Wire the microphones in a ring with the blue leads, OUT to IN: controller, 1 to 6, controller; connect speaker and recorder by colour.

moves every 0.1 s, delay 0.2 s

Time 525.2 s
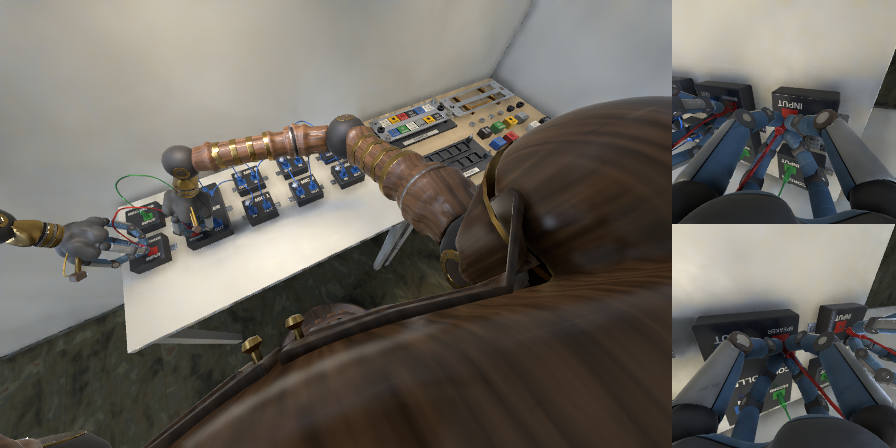C561 R377669339462591484410468530013t500484676i518497678m497517677r488500675e507603370 L343667320534591521473531409011t500514677i517503678m497483678r488500676e330553213

L503502500m503505497r502500499
L502501500500500501500t500498499i493497496r503500498
Li493497497
L502499500t500501500i496497498m503503499r501500500
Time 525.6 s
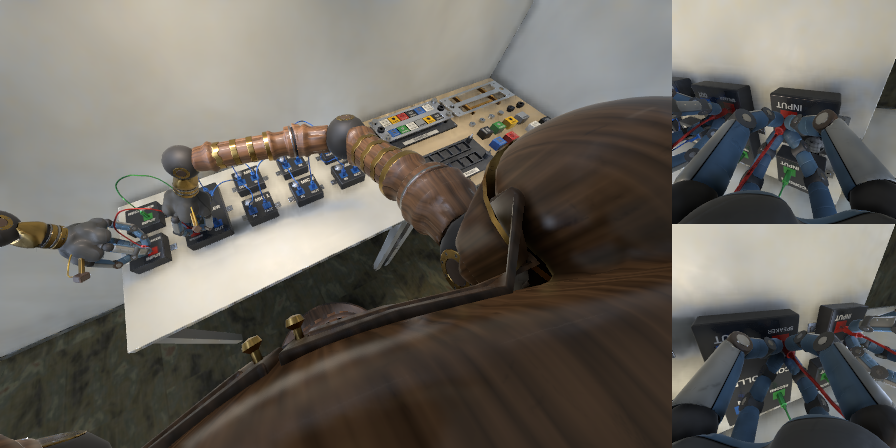C561 R377669339462591484410468530013t500484676i518497678m497517677r488500675e507603370 L343669320534591522473532409011t500514677i517503678m497484677r488500676e329554213

Lr500500501e500499504
hold
Lr501500499
Lt500499499i494497497m503505497r502500498
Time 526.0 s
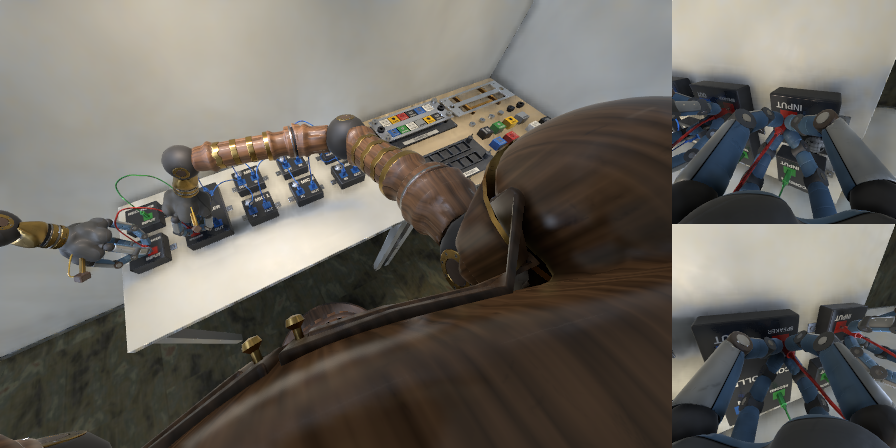C561 R377669339462591484410468530013t500484676i518497678m497517677r488500675e507603371 L343669320534592522473532409012t500514677i517503678m497483678r488500677e330553214

Lt500498499i493497497m503506497r503500498
hold
Lt500499500i495497497m503504498r501500499
Lt500501501i496497498m503503499r501500500
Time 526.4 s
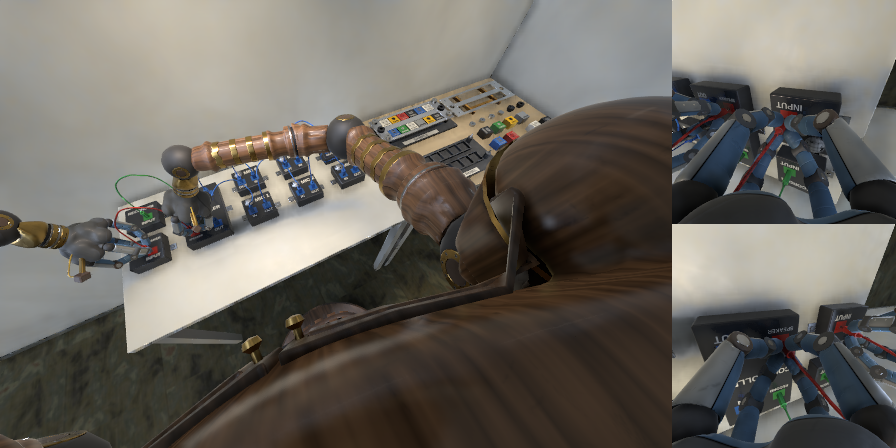C561 R377669339462591484410468530013t500484676i518497678m497517677r488500675e507602370 L343669320534592522473532409010t500514676i517503678m497484677r488500676e330553214

hold
Lr501500500
hold
Lt500499500i494497498m503504498r502500499
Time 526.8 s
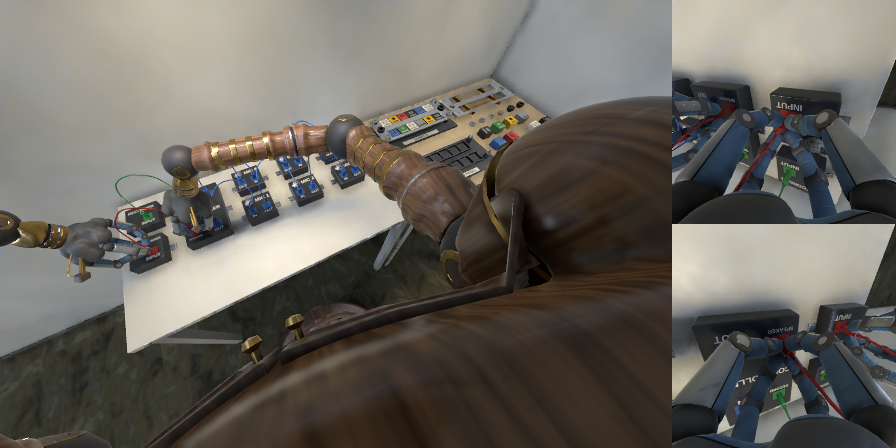C561 R377669339462591484410468530013t500484676i518497678m497517677r488500675e507602370 L343669320534592522473532409012t500515677i517503678m497483678r488500677e330553214

Lt500498499i494497497m503505497
Li493497496r503500498
Lt500500499i495497497m503503498r501500499
Lt500501500i496497498
hold
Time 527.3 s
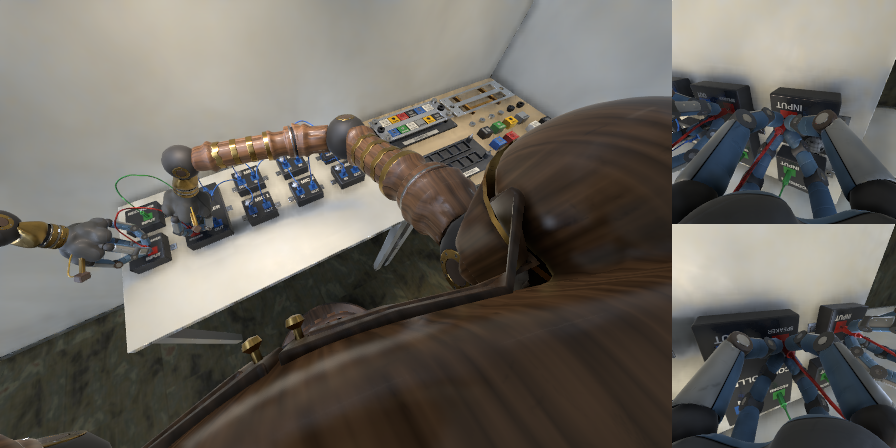C561 R377669339462591484410468530013t500484676i518497678m497517677r488500675e507602370 L343669320534592522473532409010t500514677i517503678m497484678r488500677e330553214

hold
R501500499 L501500500t500499500i495497497m503504498
R500501499t500506497i487503493m503487493r508500495 L502501500t500494497i488497493m503511494r509500495
R500502499t500514492i476503485m503476485r519500488 L502502500t500487492i477498485m503522486r519500487
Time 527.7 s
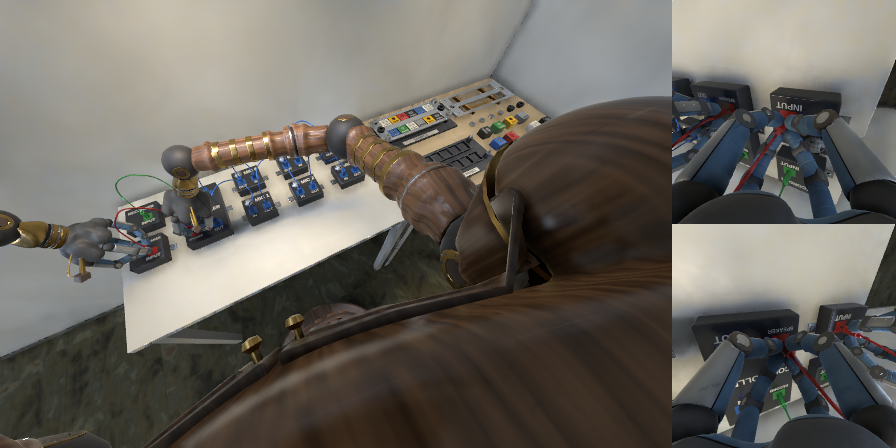C561 R377669339462591484410468530013t500484676i518497678m497517677r488500675e507602370 L343669320534592522473532409012t500515677i517502678m497483677r488500676e329553214

R501503499t500518488i469503478m503470478r525500481 L501503500t500484490i472497481m503527482r524500483
R501505499t500513492i473504482m504474482r520500486 L501504500t500483489i469497479m503529480r526500481
R501506500t500514490i471505479m504473480r523499483 L502505500t500483489i468497478m503530479r526500481
R501506499t500513491m504473481r522499484 L502505500i468497477
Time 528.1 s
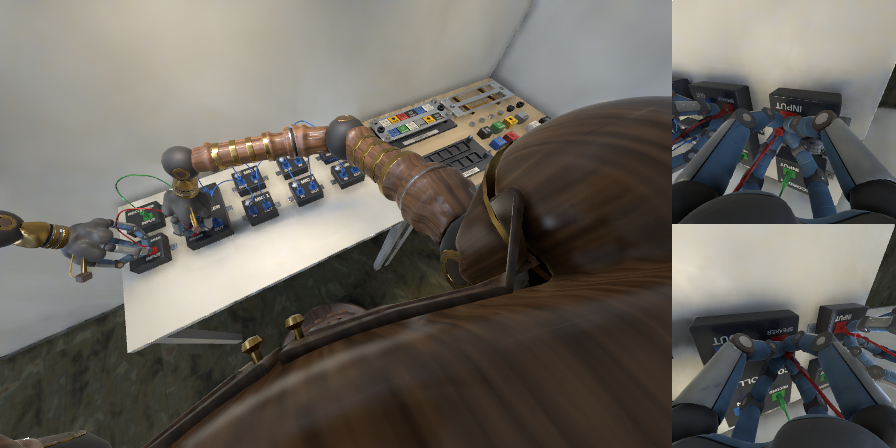C561 R377670339462591484410468530005t500489674i515495676m496514675r491501673e506603370 L343670320534592522473532409006t500511675i516503677m497485676r490500675e329554214

R501506499 L502505500
R501507499i472506480 L502506500
R501508499 L502507500
R500509499r522498484 L502507500
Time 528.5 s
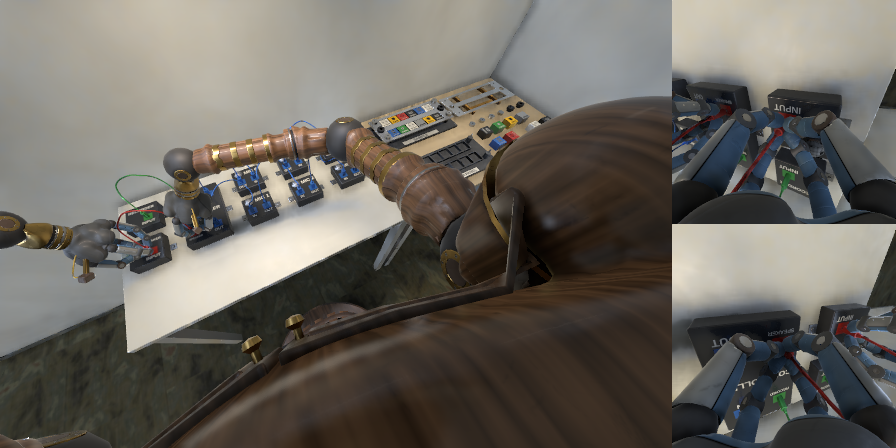C561 R376671339462591484410468530004t500490673i515495676m496514675r491501673e506604370 L343672320534592522473532409006t500511675i516503677m497485676r490500675e329555215

R500509499 L502508500
Ri472505480r522499484
hold
Ri472505481
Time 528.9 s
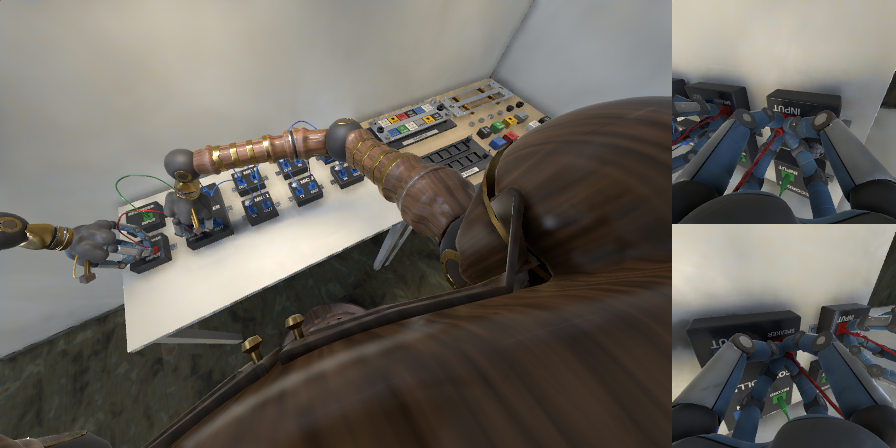C561 R376672340462591484410468530004t500490673i515495675m496514675r491501673e505604370 L343672321534592522473532409006t500511675i516503677m497485676r490500675e328556215

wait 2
R501503498r522498484 L502503500
R501502499t500509494i479504487m503478486r517499489 L502502500
R502500499501500497500t500503498i492502496m501492496r506500497e491492499 L502500500
R502499499502500493500t500499500i501500500m500500499r500501500 L502499500t500487491i475498484m502523485r520500486
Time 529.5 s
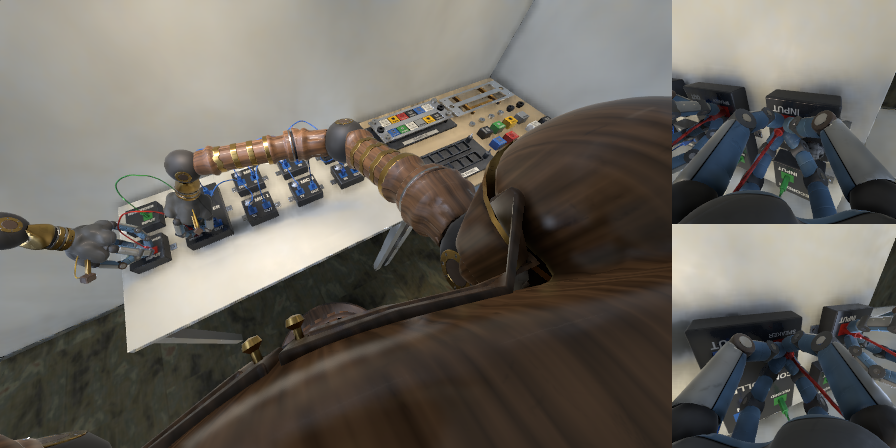C561 R376673339462591484410468530004t500490673i515494675m496514676r492501673e506605370 L343673320534592522473532409006t500511675i516503677m497485676r490500675e329556215

R503499499503501490500t500499500m500501500r499500500 Lt500496498i491499496m501508496r507500496
R504498500504501489500t500499499i502500499m500501499r498500499 L501500499t500501500i501500500m500499500r499500500
R503497500505501489500t500498500i502500500m500500499r498500500 L501501499t500501500m500499500r499500500
R503497500504501489500 Lt500502499i501500499m500499499r499500499
